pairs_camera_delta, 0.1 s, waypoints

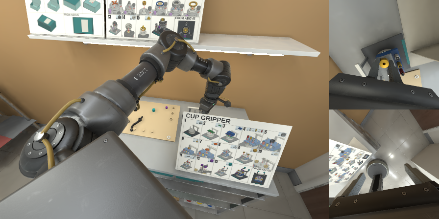R 538 143 230, 0 72 69, 72 48 -50, 110. L 234 38 711, 0 72 70, -69 51 -52, 24. Base. Head 44 44. Camera 638, 0 -72 -70

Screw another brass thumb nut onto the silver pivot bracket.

R: position x=+0 y=+0 z=+0 | L: position x=+0 y=+1 z=+0 rotation rx=-0.1 ry=-0.4 rz=-0.4 grip=+15 | base forward=+0 left=+0 turn_left=+0.0 | head pan=-0.3 tilt=-0.1
